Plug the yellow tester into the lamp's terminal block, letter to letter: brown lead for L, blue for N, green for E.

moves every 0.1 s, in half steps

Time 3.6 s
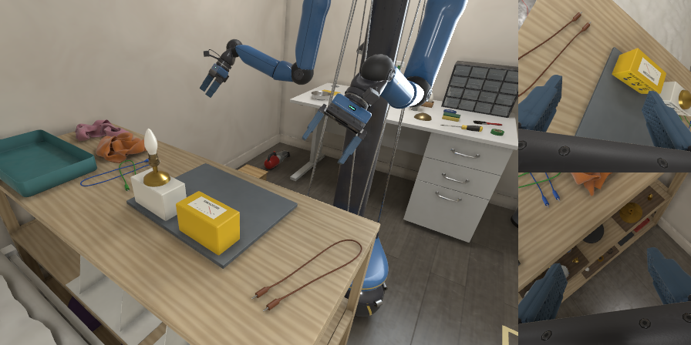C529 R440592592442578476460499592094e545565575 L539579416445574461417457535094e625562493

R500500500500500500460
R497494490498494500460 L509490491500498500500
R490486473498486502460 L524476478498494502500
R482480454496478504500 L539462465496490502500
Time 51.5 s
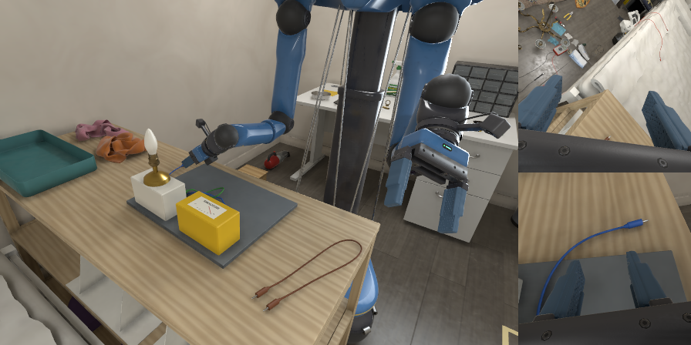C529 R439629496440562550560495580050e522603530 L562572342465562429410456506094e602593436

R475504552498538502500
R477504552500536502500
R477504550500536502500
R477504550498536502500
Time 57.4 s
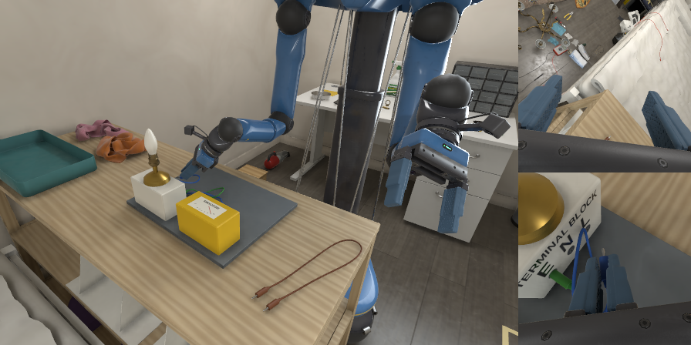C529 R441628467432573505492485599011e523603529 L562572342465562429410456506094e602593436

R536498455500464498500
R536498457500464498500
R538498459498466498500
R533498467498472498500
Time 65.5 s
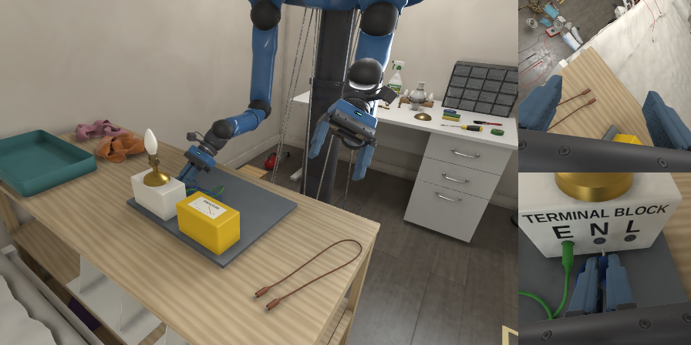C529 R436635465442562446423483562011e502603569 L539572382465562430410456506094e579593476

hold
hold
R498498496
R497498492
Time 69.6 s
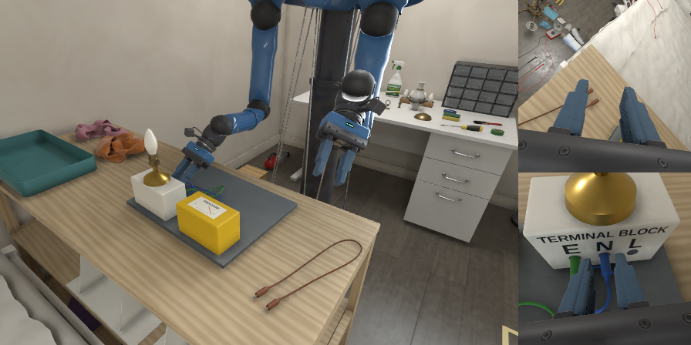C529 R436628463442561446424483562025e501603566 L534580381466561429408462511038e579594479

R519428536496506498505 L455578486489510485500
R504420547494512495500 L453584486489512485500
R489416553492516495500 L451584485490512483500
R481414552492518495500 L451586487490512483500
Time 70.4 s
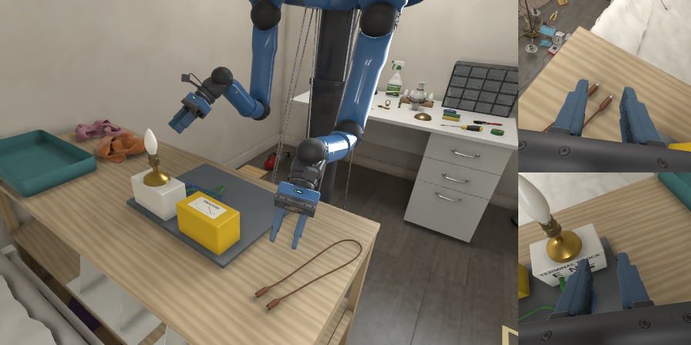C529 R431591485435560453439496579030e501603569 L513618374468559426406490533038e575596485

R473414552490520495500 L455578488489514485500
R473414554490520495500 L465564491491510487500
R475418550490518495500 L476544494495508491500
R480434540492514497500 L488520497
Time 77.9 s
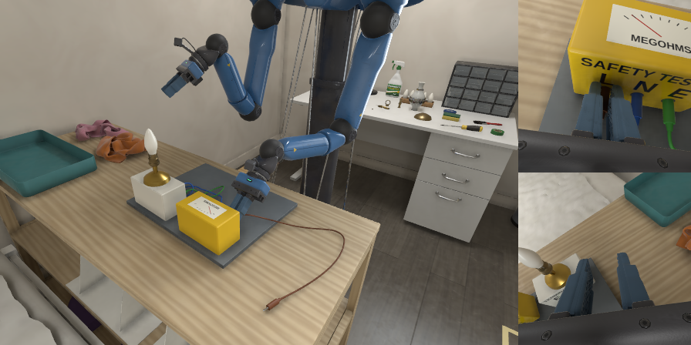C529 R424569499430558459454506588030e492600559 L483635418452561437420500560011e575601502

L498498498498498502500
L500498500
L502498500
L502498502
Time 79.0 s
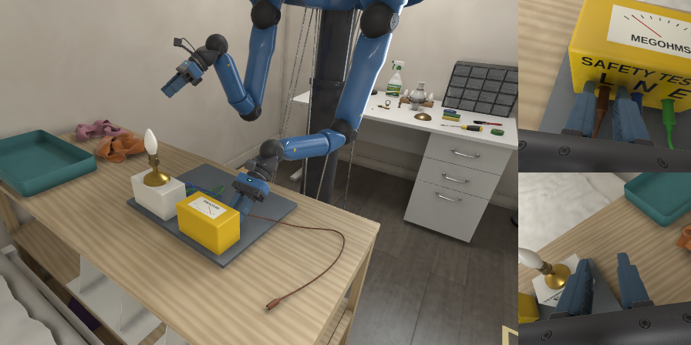C529 R424569498430558459454506588030e492600559 L483635419452560436420500560025e576601503

hold
L504490504
L511474513
L523460514
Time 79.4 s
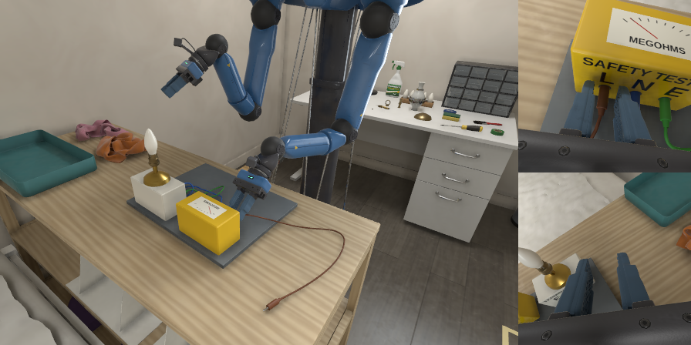C529 R424569498430559459454506588030e492600559 L484632420452560436420500560025e577601504

L541454508500496500500
L557464487498490500518
L568486458498486500500
L566498434500484500500
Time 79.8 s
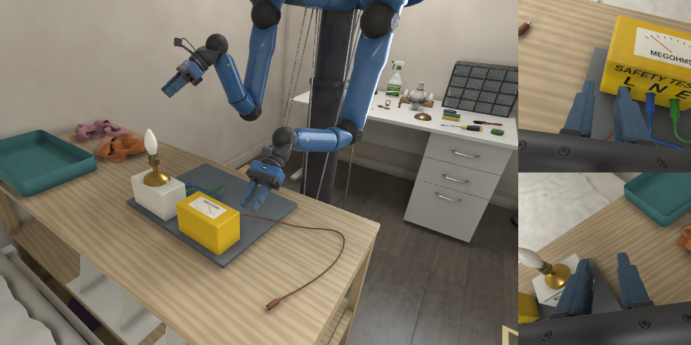C529 R424569499430558459454506588030e492600559 L496625417456560433416500555025e583602507

L556502421500482500500
L542502414500482500500
L529502408498482500500
L521500406498484500500
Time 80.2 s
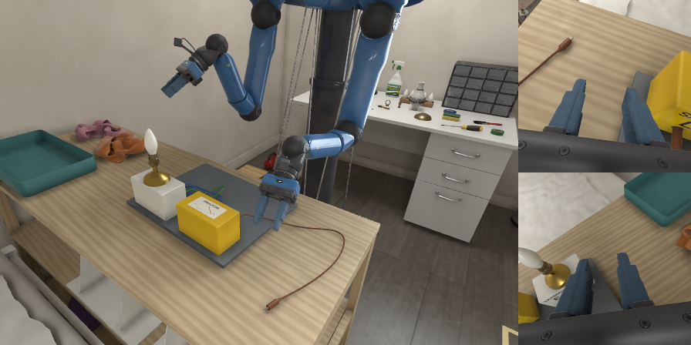C529 R424569498430558459454506588030e492600559 L506625398466560427410500543043e579601499

L519500403500484500500
L517500403500484500500
L517500403500486500500
L516500415500488500500
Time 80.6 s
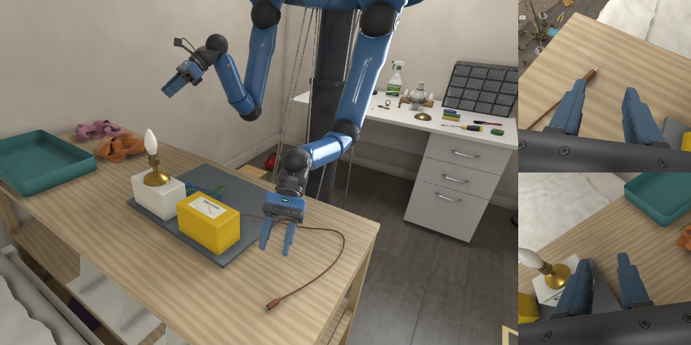C529 R424569498430558459454506588030e492600559 L510626376474560424405500532043e572595485

L514498435500490500500
L508498461500494500500
L503498484
hold
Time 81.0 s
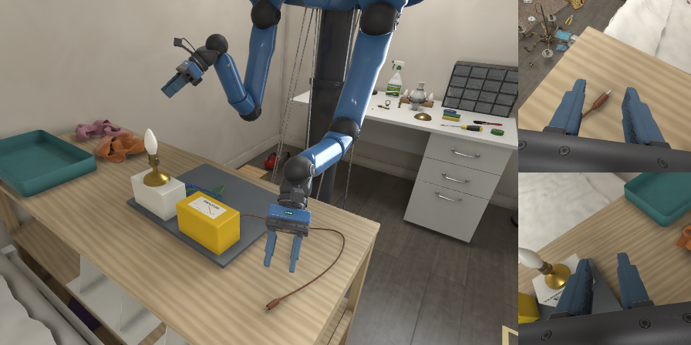C529 R424569498430558459454506588030e492600559 L512626366478560423404500528043e569591478

hold
hold
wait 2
L500500502
L500500504
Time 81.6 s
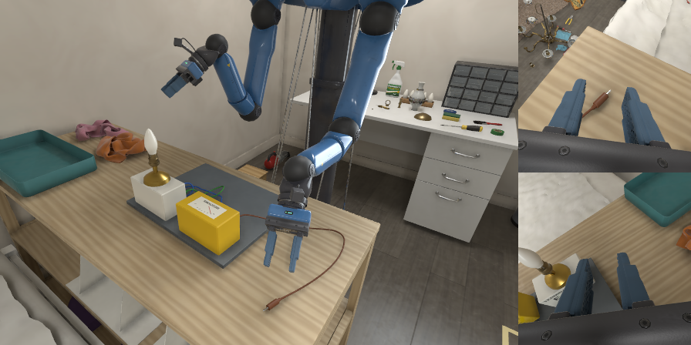C529 R424569498430558459454506588030e492600559 L512626366478560423404500528043e569592478

hold
hold
hold
L499518492
L496538484
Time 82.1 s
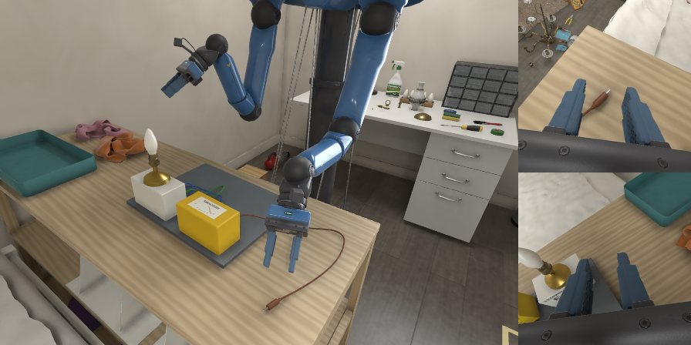C529 R424569498430558459454506588030e492600559 L512627366478560423404500528043e569591478

L494556477
L492566473500498500500
L492560475
L494546481
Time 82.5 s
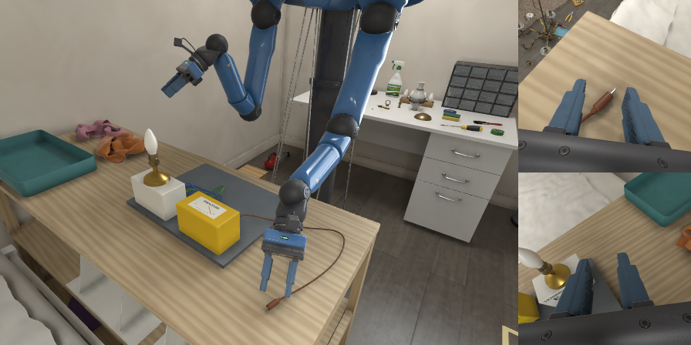C529 R424569498430558459454506588030e492600559 L510641360479560423404500527043e565586471

L497532490
L501520494
L500508498
hold
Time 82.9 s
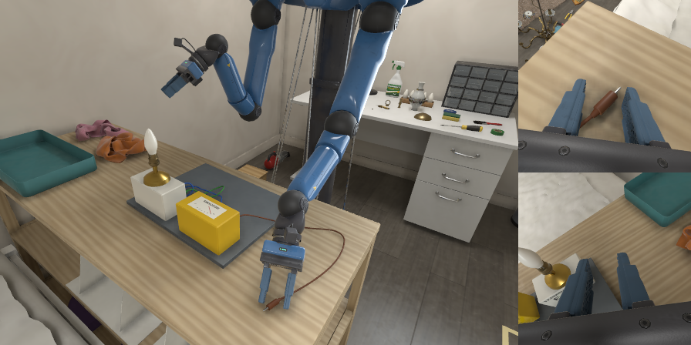C529 R424569498430558459454506588030e492600559 L510646358479560423404500527043e563583467

hold
L500500500500500500460
L500500500500500500460
L500498500500500500460
hold
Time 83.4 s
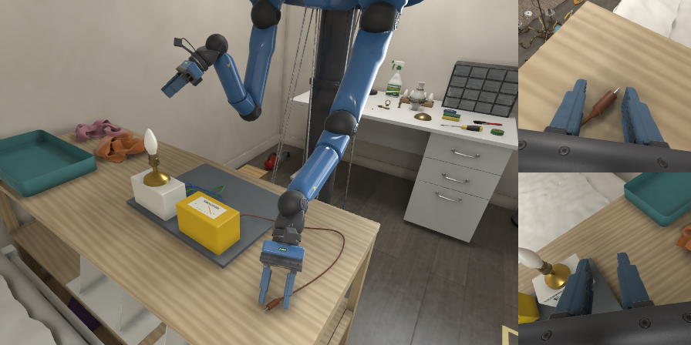C529 R424569498430558459454506588030e492600559 L510646358479560423404500527035e563583467

L502500500500500500465
hold
hold
hold
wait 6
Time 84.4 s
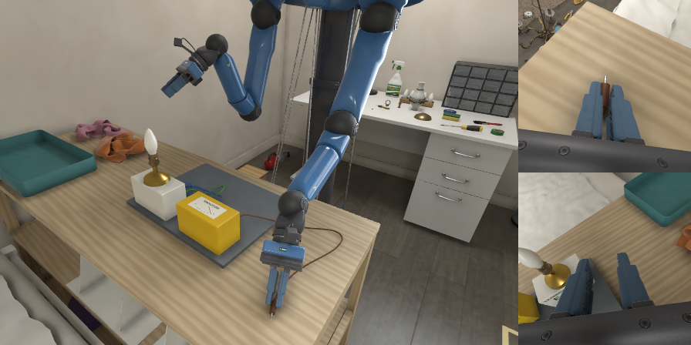C529 R424569498430558459454506588030e492600559 L510646358478560423404500527011e563583467

L504478504
L505458514
L500450540
L496452566
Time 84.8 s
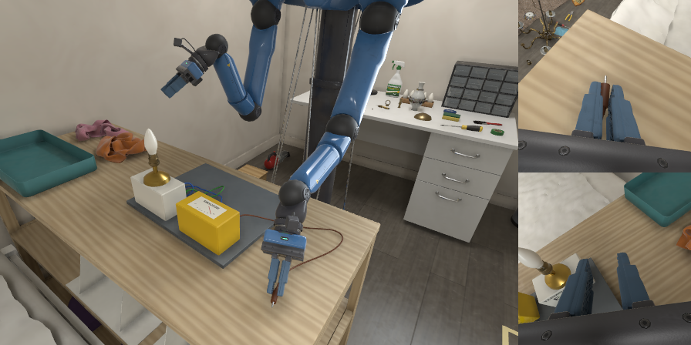C529 R424569498430559459454506588030e492600559 L510639363479560423404500527011e566588474

L494466588498502498500
L491480600498504498500
L488488603498504498500
L486490603500504498500
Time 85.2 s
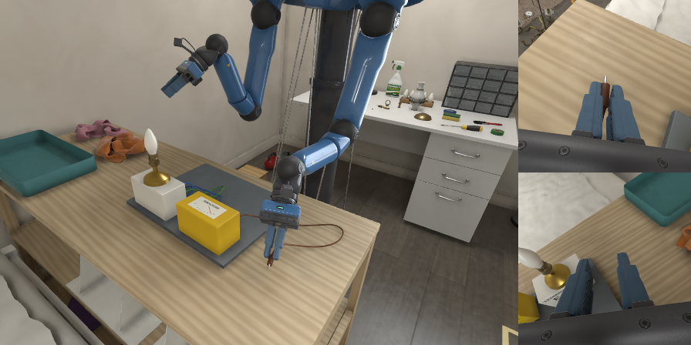C529 R424569498430558459454506588030e492600559 L509633384478560423404502529011e573597491

L483490601500506498500
L477488600500506498500
L469488600500508498500
L461488599502510500500
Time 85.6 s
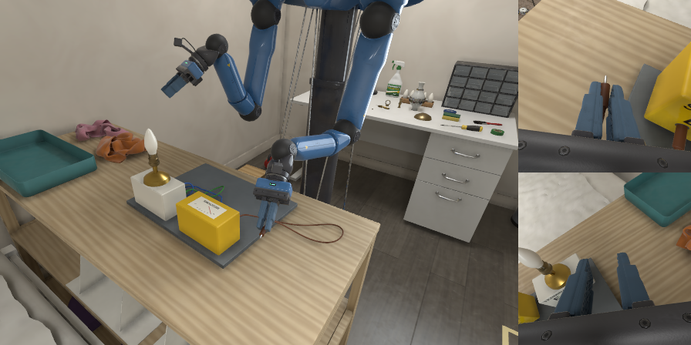C529 R424569498430558459454506588030e492600559 L504630406475560424406503534011e579601503

L453490594502510500500
L446490589502510500500
L438492585502512500500
L430494580500512500500
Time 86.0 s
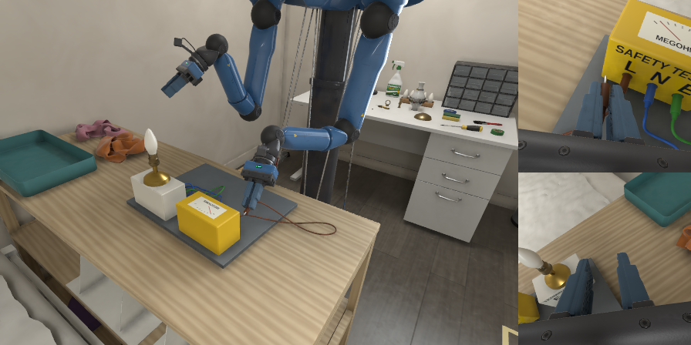C529 R424569498430558459454506588030e492600559 L492628427469561428409502541011e580602508

L425494575500512502500
L421496573502512502500
L419498571502512500500
L417498569502512502500
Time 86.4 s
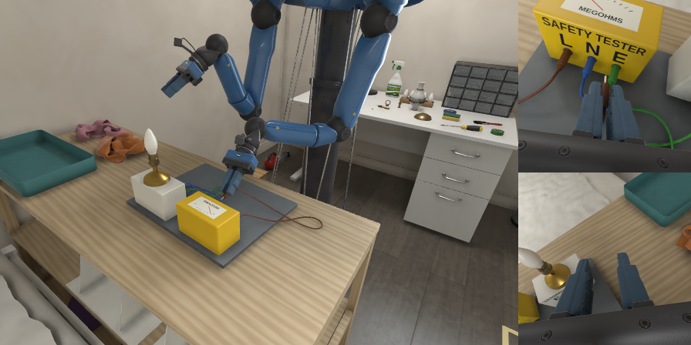C529 R424569498430558459454506588030e492600559 L475627443462561431413502549011e572601509

L417498569500512502500
L417498569500512502500
L418498567502510502500
L418498567500510502500
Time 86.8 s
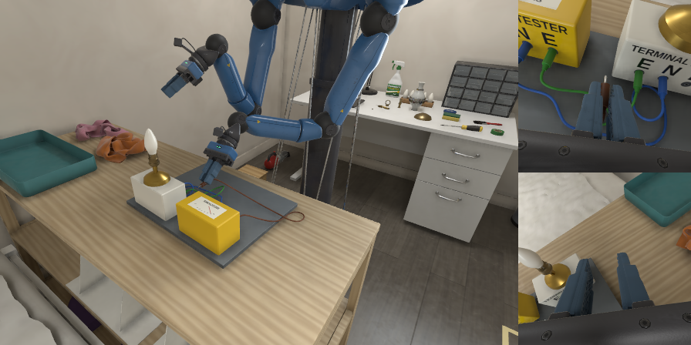C529 R424569498430558459454506588030e492600559 L456627458456561434417500556011e561597510

L418498567500512502500
L418502565500512502500
L419514551500512502500
L423524533500510502500
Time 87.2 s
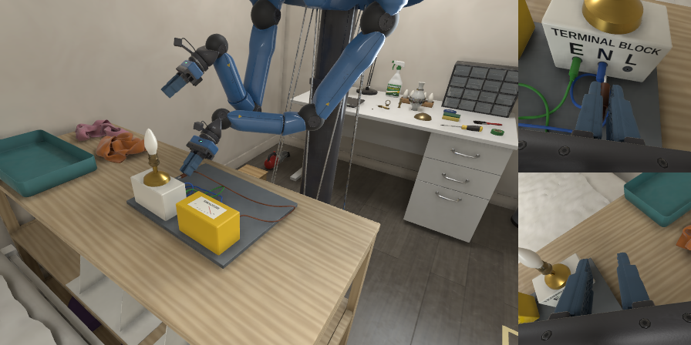C529 R424569498430558459454506588030e492600559 L437628472450559437422500563011e547590513

L443530505
L469532485
L489520485
hold
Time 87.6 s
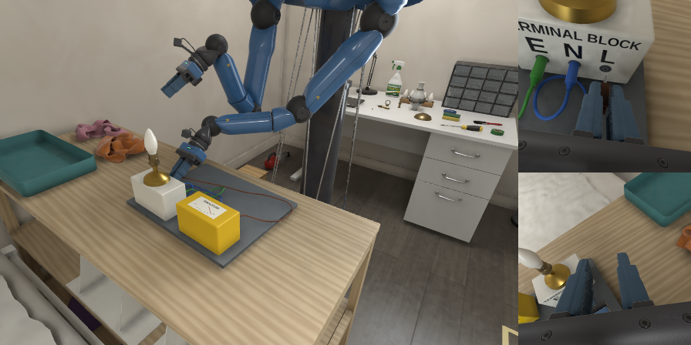C529 R424569498430559459454506588030e492600559 L429634471448559439424500565011e538584512

L502500498
hold
hold
hold
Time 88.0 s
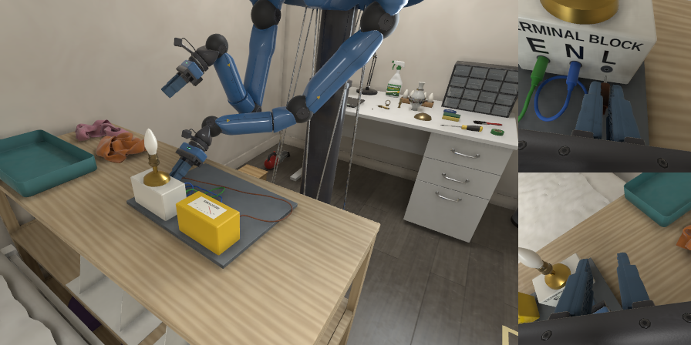C529 R424569498430558459454506588030e492600559 L429634471448559439424500565011e538584512

hold
hold
L500498498
hold
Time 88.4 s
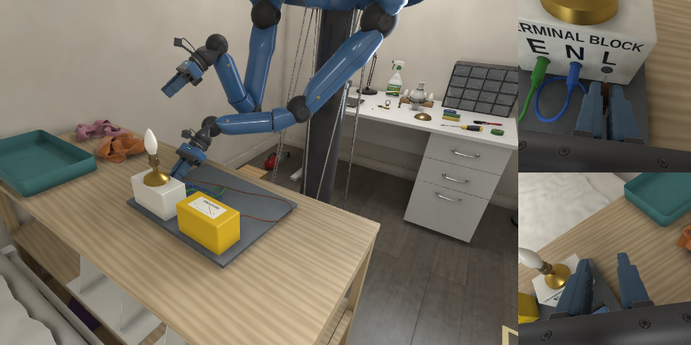C529 R424569498430558459454506588030e492600559 L429634470448559439424499565011e538584512

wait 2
L498500500
L494502497
L492502495500500498500
L493500493
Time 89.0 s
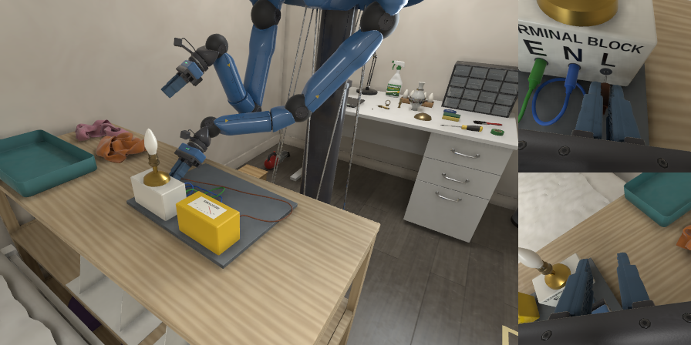C529 R424569498430558459454506588030e492600559 L428635470448560439424500564011e536583512

L493498493
L495500493
L495500491
L493500491
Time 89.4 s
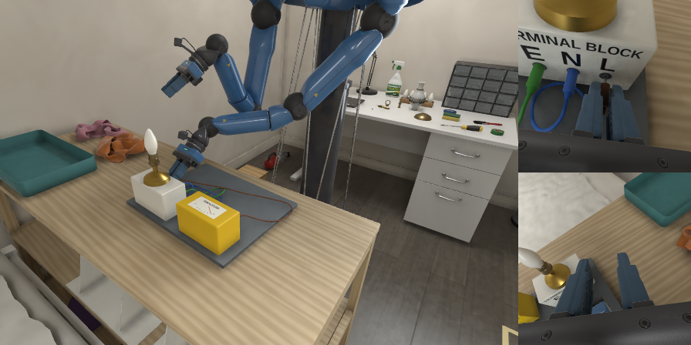C529 R424569499430558459454506588030e492600559 L427635468449560439423500564011e534581511

L491500491
L489500489
L489500489
L489498489
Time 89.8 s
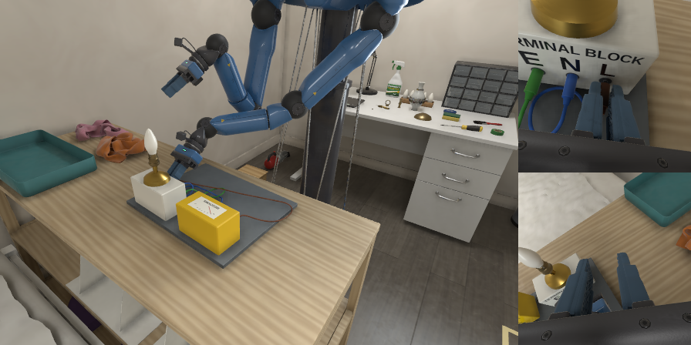C529 R424569499430558459454506588030e492600559 L426635467449560439423501564011e533579510

L487498487
L485498485
L484498482
hold
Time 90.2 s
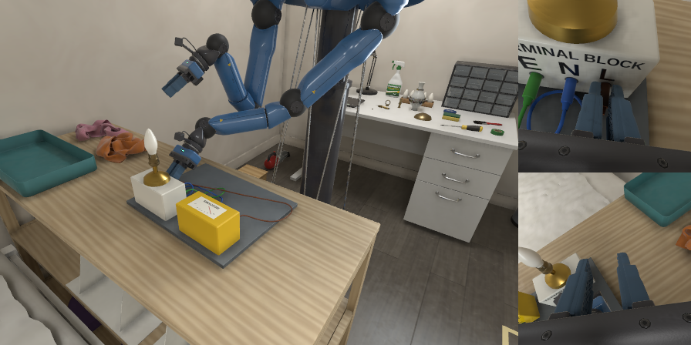C529 R425568499430558459454506588030e492600559 L425635466450561439423501564011e531578510

L491498491498502504500
L494498495
L496498500
L500498502
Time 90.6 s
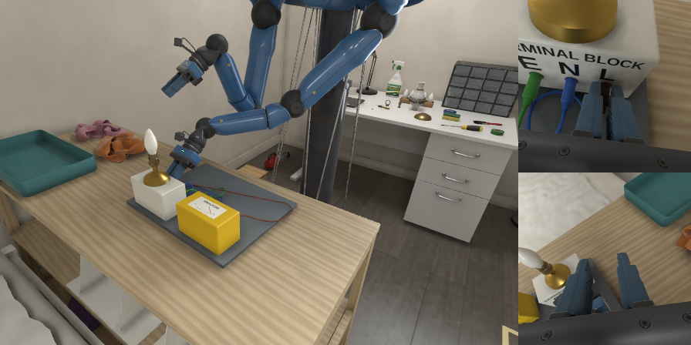C529 R424569498430558459454506588030e492600559 L425635466449560439423500564011e532579510

L502498504
hold
hold
L500498504500500500514
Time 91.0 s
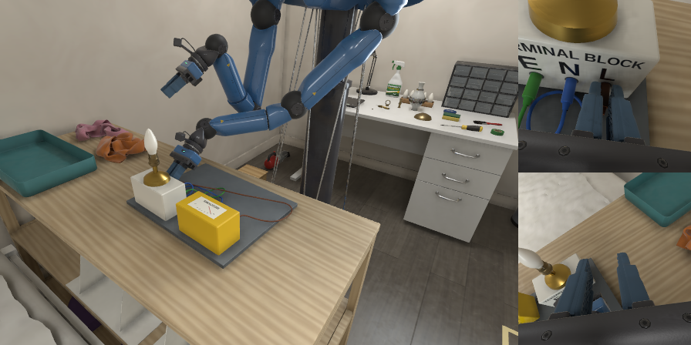C529 R424569498430559459454506588030e492600559 L425635466448560439424500565011e532579510

hold
hold
L502498504
hold
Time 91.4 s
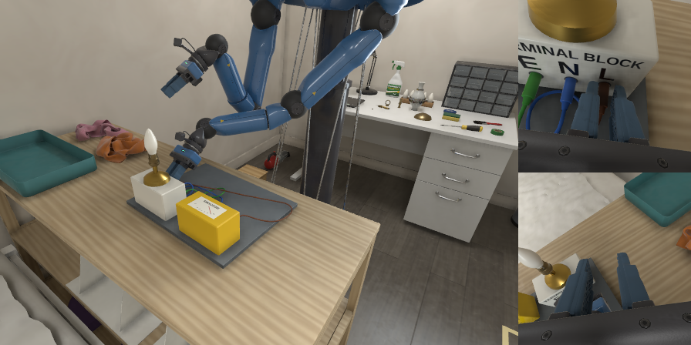C529 R424569498430559459454506588030e492600559 L425635467448560439424500564024e532579510

hold
L504492502
L509476511
L521462516
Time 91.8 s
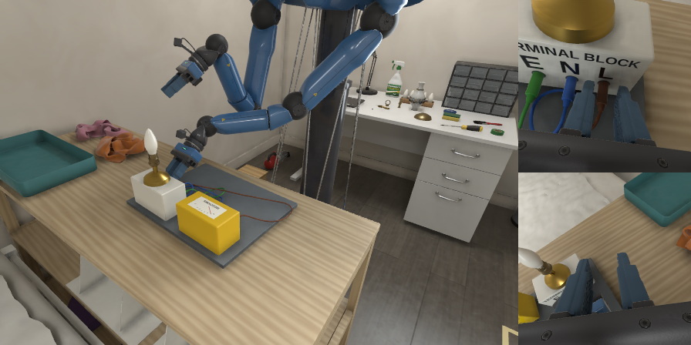C529 R424569498430559459454506588030e492600559 L426632468448560439424500565025e535581511

L537452513
L556450503500500500534
L572456487
L581462471
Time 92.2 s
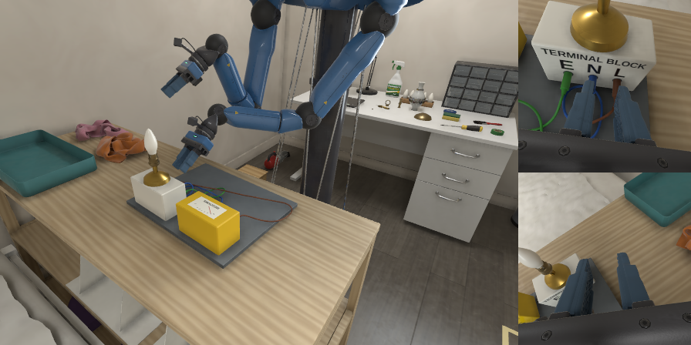C529 R424569499430558459454506588030e492600559 L438622469448560439424500565030e548591512

L584464464
L584464464
L584464464
L575466467
